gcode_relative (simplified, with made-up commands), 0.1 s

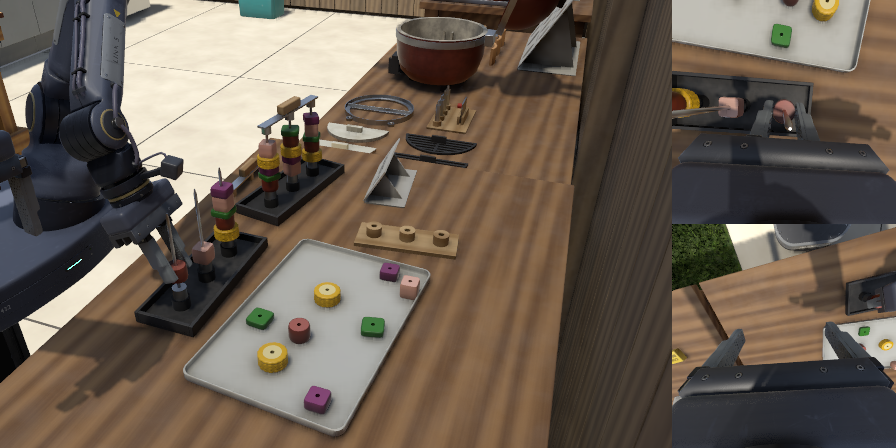R 422 -201 252, 0 0 -100, 0 100 0, 110. L 443 41 80, 41 6 -91, 14 -99 0, 29. Base. Camera 1011 -494 627, -41 74 -54, 88 48 0

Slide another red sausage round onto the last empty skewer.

T2 G91 G1 X0.0 Y0.2 Z-3.5 A0.0 B0.0 C0.0 S26.1
